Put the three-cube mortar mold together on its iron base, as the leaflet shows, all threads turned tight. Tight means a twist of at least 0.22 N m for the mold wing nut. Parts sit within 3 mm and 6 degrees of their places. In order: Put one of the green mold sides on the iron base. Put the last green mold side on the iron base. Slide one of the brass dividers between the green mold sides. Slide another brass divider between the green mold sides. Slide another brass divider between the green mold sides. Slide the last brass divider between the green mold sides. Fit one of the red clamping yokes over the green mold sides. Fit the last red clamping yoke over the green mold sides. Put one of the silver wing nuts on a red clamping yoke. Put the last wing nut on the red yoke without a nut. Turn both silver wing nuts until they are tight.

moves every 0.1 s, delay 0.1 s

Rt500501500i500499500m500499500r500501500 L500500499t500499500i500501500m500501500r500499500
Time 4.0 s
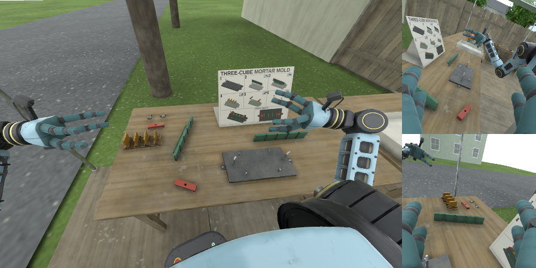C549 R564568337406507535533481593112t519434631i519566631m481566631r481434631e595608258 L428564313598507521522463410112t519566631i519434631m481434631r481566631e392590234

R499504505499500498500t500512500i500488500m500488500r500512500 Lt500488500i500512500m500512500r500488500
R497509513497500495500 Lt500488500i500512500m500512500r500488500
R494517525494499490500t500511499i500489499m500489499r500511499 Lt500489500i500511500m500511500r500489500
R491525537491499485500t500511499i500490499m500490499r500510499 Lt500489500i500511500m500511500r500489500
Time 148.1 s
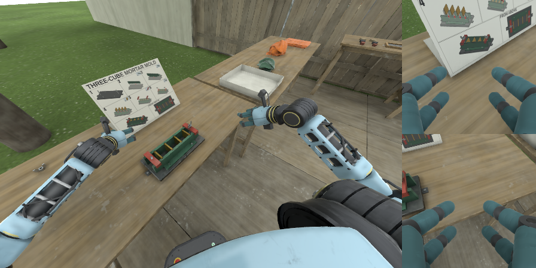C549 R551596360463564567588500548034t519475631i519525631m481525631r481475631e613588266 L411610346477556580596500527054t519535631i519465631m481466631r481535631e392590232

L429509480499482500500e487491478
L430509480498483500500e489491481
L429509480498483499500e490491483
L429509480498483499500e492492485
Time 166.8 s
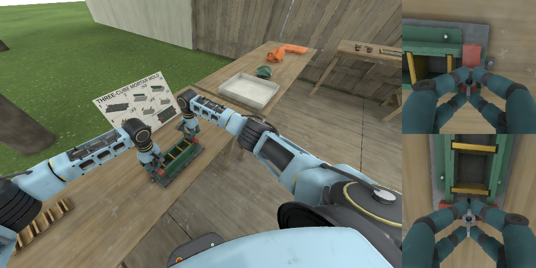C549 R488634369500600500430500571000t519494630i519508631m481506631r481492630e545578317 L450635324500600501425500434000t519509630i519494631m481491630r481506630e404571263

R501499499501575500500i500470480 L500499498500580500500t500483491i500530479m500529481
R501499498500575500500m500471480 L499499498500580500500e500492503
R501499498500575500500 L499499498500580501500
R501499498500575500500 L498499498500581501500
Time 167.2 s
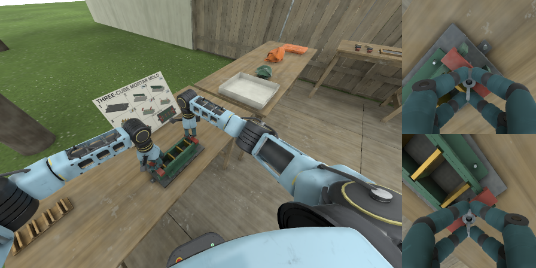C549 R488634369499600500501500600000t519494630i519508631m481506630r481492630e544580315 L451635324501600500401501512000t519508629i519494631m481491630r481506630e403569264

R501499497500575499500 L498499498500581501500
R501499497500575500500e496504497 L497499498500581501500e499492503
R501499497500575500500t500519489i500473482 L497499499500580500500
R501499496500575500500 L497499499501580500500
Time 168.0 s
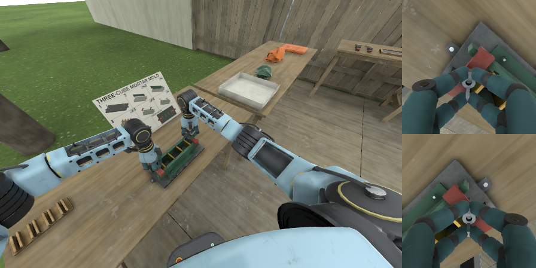C549 R488635369500600500600500498000t519494630i519507630m481506630r481492630e540584313 L451635323501600499523501597000t518508629i519494631m481493630r481505630e403565265

R499499496500553500500 L497499500501515500500
hold
R498499496499514500500 L497499501
hold
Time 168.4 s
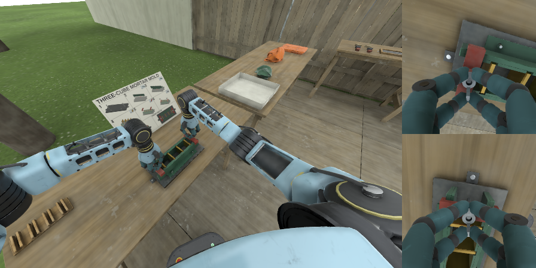C549 R488635369500600500584500446000t519494630i519507630m481506630r481492630e539586312 L450635324501600499543501590000t518508629i519494631m481492630r481506630e403565265

L497499501
R498499496500500500500
hold
hold
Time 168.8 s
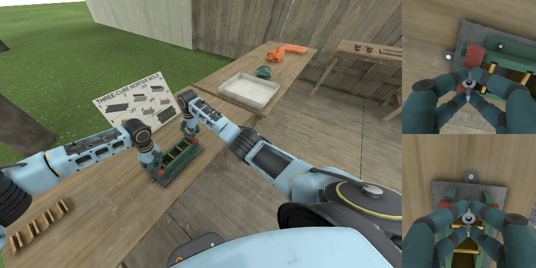C549 R488635369500600500583500444000t519493630i519507630m481506630r481492630e539585312 L450635324501600499543501590000t518508629i519494631m481492630r481506630e403565265

hold
R497499496t499515492i500477487m500477486r500521488 L496498501501499501500t500487494i500524485m500523487r500478487
R497499495t500505498i500492497m500492496r500507497 L495498501502499501500t500496498i500509495m500508496r500492496
Rt500499500i500501500m500501500r500499500 Lt500501500i500499500m500499500r500501500
R496500495499495500500t500497500i500503500m500503500r500497500 L495498501502495501500t500503500i500497500m500497500r500503500
R497500496499475500500t500496500i500505500m500505500r500496500e503495504 L496499500501476501500t500505500i500496500m500496500r500505500
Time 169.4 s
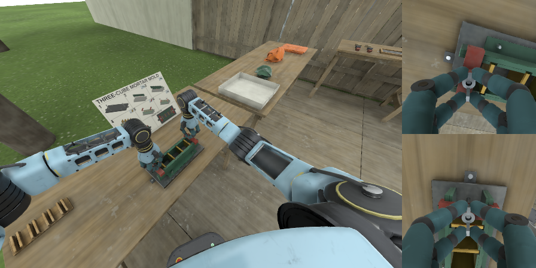C549 R488635369500600500583500444003t519491631i519510631m481508631r481489630e539586312 L450634324500600500542500591003t518511630i519492631m481489630r481508631e403565265

R498500498500452500500t500483500i500517500m500519500r500483500 L498500499500454501500t500517501i500481500m500484500r500519500
R501500500500433500500t500485500i500519499m500517500r500486500 L501500499500436500500t501519500i500483500m500486500
R501500500500423501500i500515499m500512500r500490500 L501500499500426500500t500510500m500490500r500512500
R501499499500420501500i500504500 L501500499500423500500t500501500e501505499
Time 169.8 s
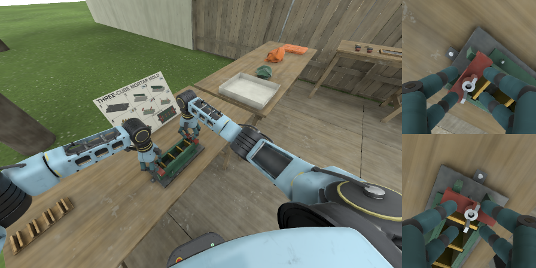C549 R488635369501600500600499499036t519476631i519527631m481524631r481476631e540584314 L449634324499600500489500599036t519528630i519476631m481476631r481524631e403566265

R501500499500419500500i500499500 L500500499500421500500
R500500499500419500500 L500500499500421500500
R501500499500418500500i500498500 L500500500500421500500m500501500e501503500
R500500499500418500500 L500500499500421500500
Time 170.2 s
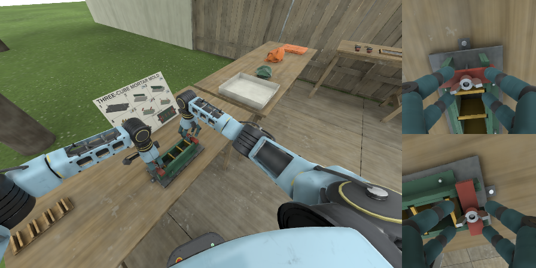C549 R488635369501600500566500575036t519475631i519527631m481525631r481475631e542582315 L449634324499600500419500558036t518526631i519474631m481474631r481525631e404568265

R501500499500418500500 L500500499500421500500
R500499499500419500500e504490505 L501500499500421500500
R501499499500419500500 L500500499500421500500
R500499499499419500500 L500500499500421500500
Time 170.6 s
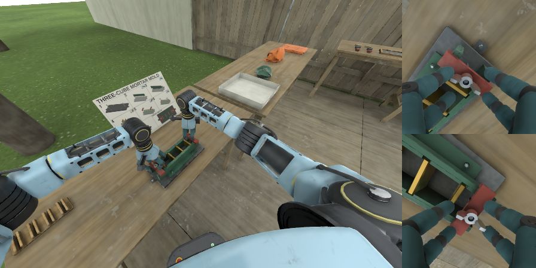C549 R488635369500600501486499599035t519475631i519526631m481526631r481475631e544580316 L449634324500600499402499479036t518526631i519474631m481474631r481525631e404569264

R500500499499418500500 L500500499500421500500i500501500
R500500499500418500500 L500500499500421500500e500507498
R501500499500418500500 L500500499500421500500
R501500499500418500500 L500500499500421500500
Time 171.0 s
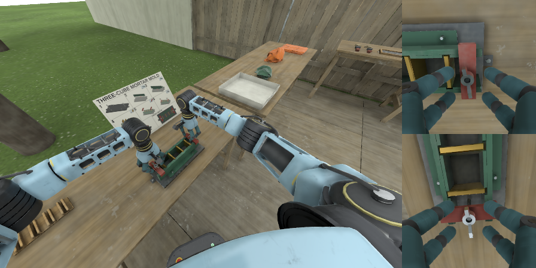C549 R488635369500600500416500554035t519475631i519526631m481526631r481475631e545578317 L449634324500600499450499413035t518526631i519474631m481474631r481525631e404572264

R501499499500418500500 L500500499501421500500
R500500499500418500500e501492503 L500500499501421500500
R500500499500419500500 L500500499500421500500
R500500499500419500500 L501500499500421500500e502507498
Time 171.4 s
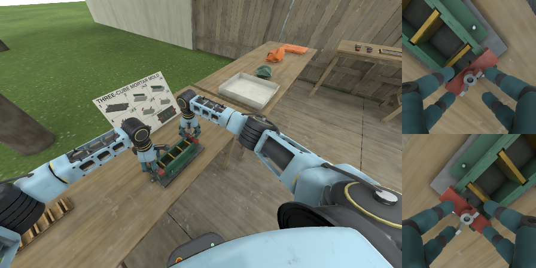C549 R488634369500600500405500470035t519475631i519526631m481526631r481474631e546576318 L449634324501600500531500405036t518526631i519475631m481474631r481525631e404575262

R500500499500419500500 L501500499500422500500
R501500499500418500500 L500500499500421500500t500499500
R501499499500418500500 L500500499500421500500
R501499499500418500500 L500500499500421500500
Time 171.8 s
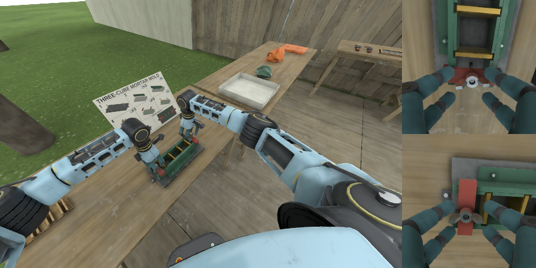C549 R488635369500600500460500408035t519475631i519526631m481526631r481474631e546574319 L449634324501600500591499459035t518526631i519475631m481474631r481525631e405578262

R500499499500418500500 L501500499500421500500e504510498
R500500499500418500500e500492502 L501500499500421501500
R500500499500422500500t499500500 L501500499500425501500
R500500499501443500500 L500500499500445501500
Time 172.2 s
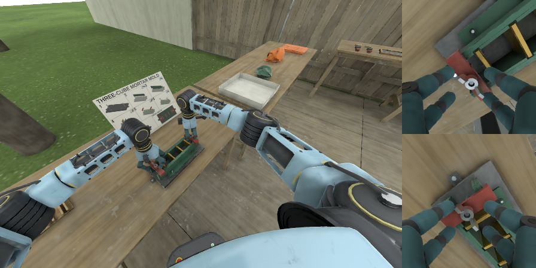C549 R488634369500600499544499410035t519475631i519526631m481526631r481474631e546572320 L449634324500600500592500540035t518526631i519475631m481474631r481526631e406581261

R500500499501466500500 L500500499501467500500
hold
hold
hold
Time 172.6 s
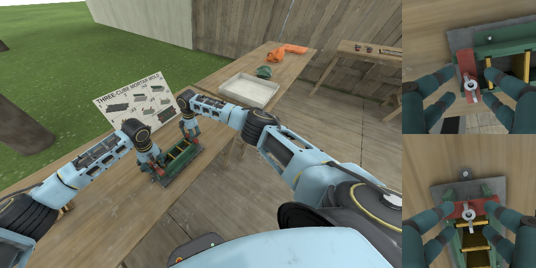C549 R488634369500600500568500427035t518475631i519526631m481526631r481474631e546572320 L449634324500600501577499564035t518526631i519475631m481474631r481526631e407582260

hold
R502500501500501500500t500504500i500496500m500495500r500504500 L502501499500501500500t500496500i500505500m500504500r500495500
R503500502 L504501498
R503500502t500504500i500496500r500504500 L504501498500502500500t500496500i500505500m500504500
R502500501500501500500t500504500i500496500m500496500r500504500 Lt500496500i500505500m500504500r500496500
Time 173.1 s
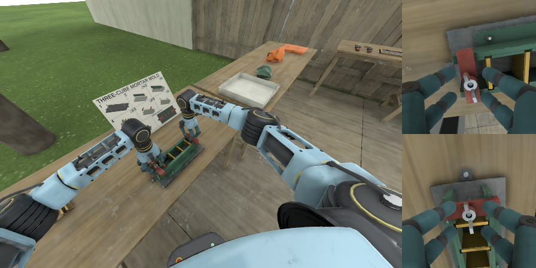C549 R488634369500600500568500427029t518478631i519523631m481522631r481477631e546572320 L450634324500600501577499564028t518522631i519478631m481477631r481522631e407582260

Rt500504500i500496500m500496500r500504500 Lt500496500i500505500m500504500r500496500
R501499499500501500500t500504500i500496500m500496500r500504500 Lt500496500i500505500m500504500r500496500
Rt500504500i500496500m500496500r500504500 Lt500496500i500505500m500504500r500496500
Rt500504500i500496500m500496500r500504500 Lt500496500i500505500m500504500r500496500
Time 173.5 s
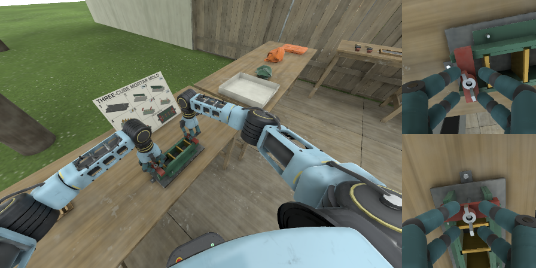C549 R489634369500600500567500426019t518483631i519518631m481518631r481482631e546572320 L450634324500600501578499563018t518518631i519483631m481482631r481518631e407582260

R500500499500501500500t500504500i500496500m500496500r500504500 Lt500496500i500499500m500504500r500498500
Rt500504500i500496500m500496500r500504500 L501500499500501500500t500496500i500499499m500504500r500501500
Rt500504500i500496500m500496500r500504500 Lt500496500m500504500
R500500499500504500500t500499500i500496500m500496500r500504500 L500500499500505500500t500496501m500504501
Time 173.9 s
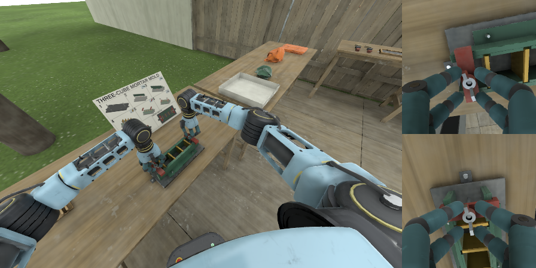C549 R488634369500600500567500426010t518487631i519514631m481514631r481486631e546572320 L450634324500600501578499563013t518513631i519483631m481486631r481517631e407582260

R501500499500524500500i500496500m500501500r500504500 L500500499500524500500t500496500m500504500
R501500499500547500500i500496500r500504500 L500500499500546500500t500495500i500499500m500504500
R500500499500567500500i500496500r500504500 L500500499500565500500t500495500m500505500e496488504
R500501499500576500500i500496500r500504500 L500500500500574500500t500496500m500505500
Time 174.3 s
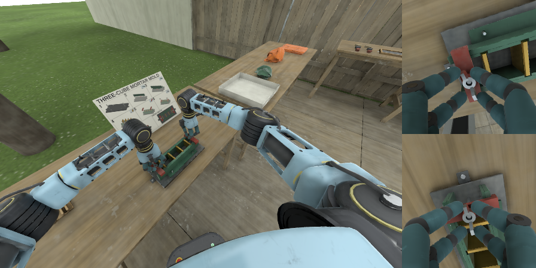C549 R489634369500600500544500410008t518485631i519509631m481515631r481491631e546572320 L450634324500600501592499540009t518507631i519482631m481491631r481519631e406581261

R500500499500580500500i500496500r500504500 L500500499500578500500t500499500m500502500
R501500499500581500500i500499500m500497499r500501500 L500500499500579500500t500495497i500509497m500507496r500490497
R501500499500581500500t500509496i500489494m500485494r500511494e500503499 L500501499500580500500t500489493i500521492m500517490r500479491e497488503
R500500499500581500500t500517493i500479487m500474487r500521487 L500500499500580500500t500483489i500531485m500525483r500469484
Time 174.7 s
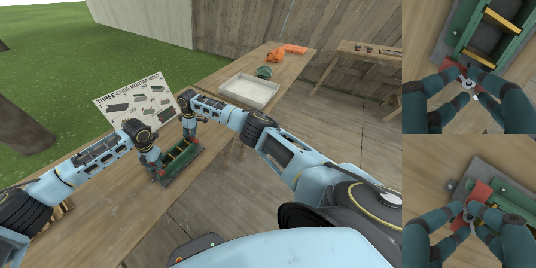C549 R488635369500600500463500407004t518485631i519506630m481515631r481494630e546574319 L450635324501600500592500460003t518502630i519483630m481497629r481517631e405578262

R500500499500582500500t500521489i500473480m500469481r500526481 L500500499500580500500t500484490i500530484m500523484r500470484
R500499499500582500500t500518490i500474481m500471482 L500499499500580500500i500528484
R500499499500582500500t500518491m500472483 L500499499500579500500r500472484
R500499499500581500500 L500499499500579500500e499489504
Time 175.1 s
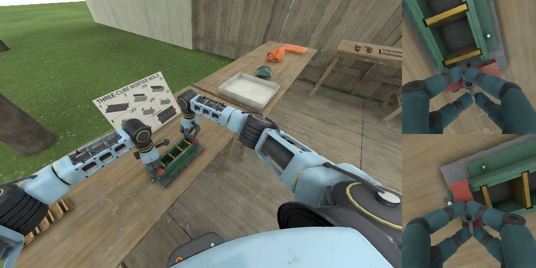C549 R488635369500600500405500467000t518489629i519504629m481511630r481497629e545576318 L450635324500600500531500405000t519501628i519486630m481499628r481514630e405575263

R500499499500581500500t501517491 L500499499500579500500
R500499499500581500500 L500499499500580500500
R500499499500581500500e497504498 L500499499500580500500
R500499499500582500500 L500499499500580500500
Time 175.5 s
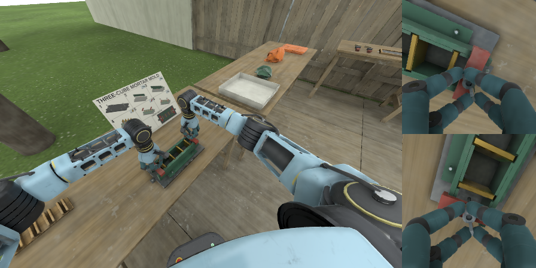C549 R488635369500600500413500550000t519489629i519504629m481511630r481497629e545578317 L450635324500600499450500413000t519501628i519486630m481499628r481514630e404572264

R500499499500582500500 L500499499500580500500e500490504
R500499499500582500500 L500499499500580500500
R500499499500581500500 L500499499500580500500
R500499499500581500500 L500499499500580500500
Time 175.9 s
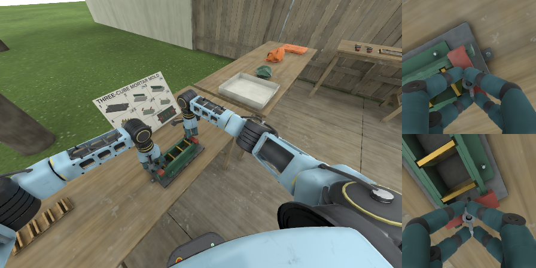C549 R488635369500600500482500598000t519489629i519504629m481511630r481497629e544580316 L450635324500600499402500480000t519501628i519486630m481499628r481514630e404569264

R500499499500581500500 L500499499500579500500
R501499499500581500500e496504497 L500499499500579500500e499492504
R501499499500581500500 L500499499500580500500
R501499499500582499500 L500499499500580500500
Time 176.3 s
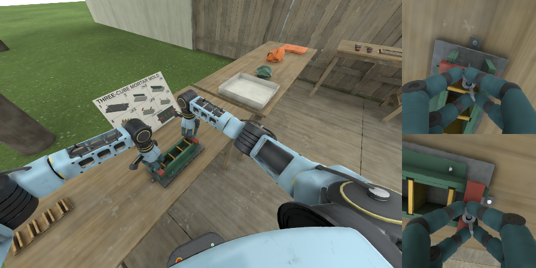C549 R488635369500600499562501578000t519489629i519504629m481511630r481497629e543582315 L450635324500600499419500559000t519501628i519486630m481499628r481514630e404567265

R500499499500582499500 L500499499501580501500
R500499499500582499500 L500499499501580500500
R500499499501581500500 L500499499501580500500e499491502
R501499499501577500500 L500499499500576500500
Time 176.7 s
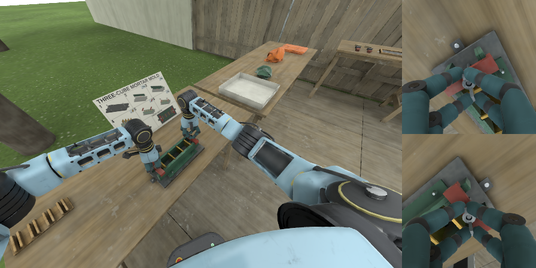C549 R488635369500600499600500503000t519489629i519504629m481511630r481497629e540584314 L451635324499600500491500600000t519501628i519486630m481499628r481514630e404566265

R501499499500557500500e497503498 L500499499500556500500
R501499499500534500500 L500499499500533500500
hold
hold
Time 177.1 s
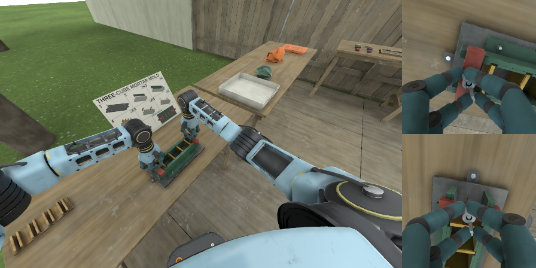C549 R489635369500600500585500447000t519489629i519504629m481511630r481497629e540585313 L451635324500600500547500588000t519501628i519486630m481499628r481514630e404564266

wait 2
Rt500513494i500479487m500479489r500520487 Lt500488494i500522489m500517489r500479490
R501498500t500505498i500493496m500492497r500507496 L500498499t500496498i500508497m500506497r500492497
Rt500499500i500501500m500501500r500499500 Lt500501500i500499500m500499500r500501500
R501498500500496500500t500497500i500503500m500503500r500497500 L500498499500497500500t500503500i500497500m500497500r500503500
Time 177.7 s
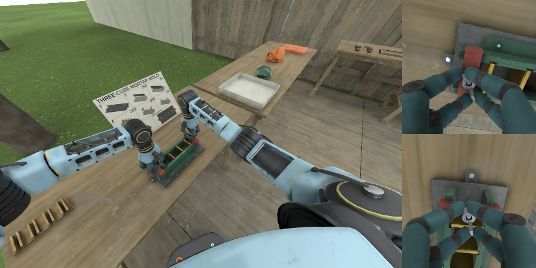C549 R489635369500600500584500445001t519488630i519505629m481512630r481495629e540585313 L451635324500600500549500587001t519502629i519485630m481498629r481515630e404564266

R500499499500476500500t500495500i500504500m500505500r500496500 L500499499500478500500t500504500i500495500m500495500r500504500
R500500499500452500500t500486501i500520501m500514500r500480501 L501499499500456500500t500517500i500483500m500479501r500516500
R500500499501433500500t500489501m500511501r500477501 L501500499500437500500t500521502i500487501m500478502r500513501
R501500499501423500500i500514501r500484501 L501500499500428500500i500494501m500484502r500506501
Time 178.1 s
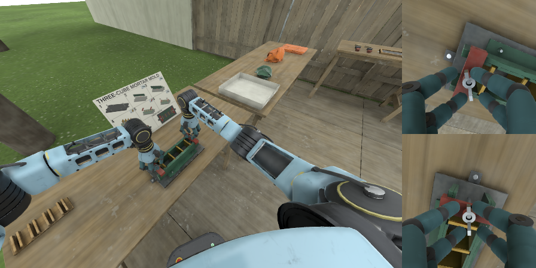C549 R488635369500600500598500480027t519476631i519520631m481523631r481480631e540584314 L451634324500600500517500599029t519518630i519473631m481482630r481527631e404565265

R501500499500419500500r500494500 L500500499500425500500i500502500r500499500e501504500
R501500499500418500500r500500501 L500500499500424500500r500497500
R500499499500417500500r500501500e506490506 L500501499500424500500
R500499499500417500500 L500500499500424500500i500501500
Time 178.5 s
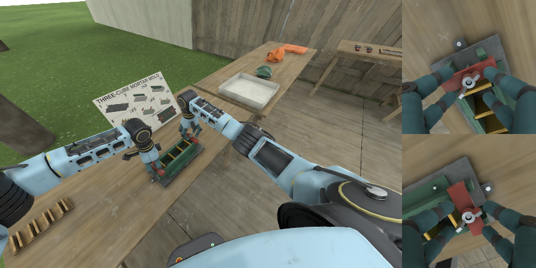C549 R489635369500600500579500561034t519475631i519525631m481525631r481474631e542582315 L450634324500600500441500581035t519525631i519474631m481475631r481526631e404566265

R500500499500417500500 L501500499500424500500
R501500499500417500500 L501500499500423500500
R501500499500417500500 L500500499500423500500e501506499
R501500499500417500500 L500500499500423500500
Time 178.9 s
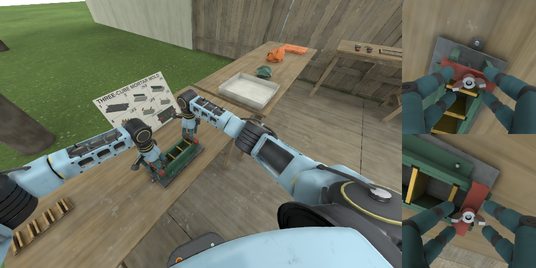C549 R489635370500600501504499600034t519475631i519525631m481525631r481474631e544580316 L451635324500600500401500513035t519525631i519474631m481475631r481526631e404569265

R500499499499417500500 L500500499500423500500
R500499499499417500500 L500500499500423500500
R500499499500417500500 L500500499500424500500e500507497
R501500499500421500500 L500500499500424500500
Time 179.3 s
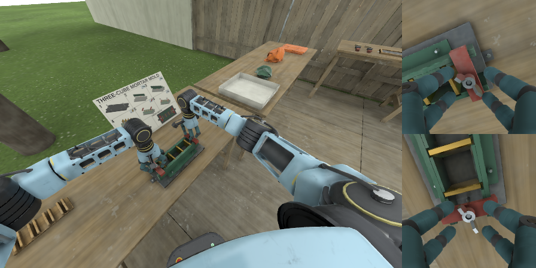C549 R488635369500600500425500566034t519475631i519525631m481525631r481474631e544578317 L451635324500600499423500437035t519525631i519474631m481475631r481525631e404571264

R501500499500442500500 L500500499500424500500
R501500499500466500500 L501500499500427500500e500506497
R500500499500485500500 L500500499501446500500
L500500499501468500500
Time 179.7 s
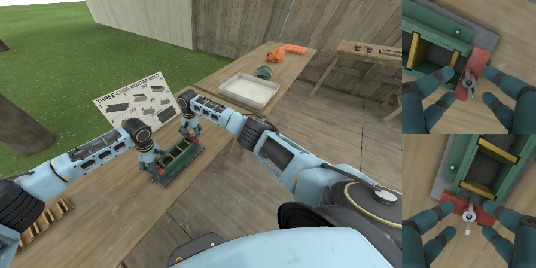C549 R489635370500600500403500522034t519475631i519525631m481525631r481474631e545577318 L451635324500600499487499401035t519525631i519474631m481475631r481525631e404573263

hold
L501500499500495500500
hold
hold
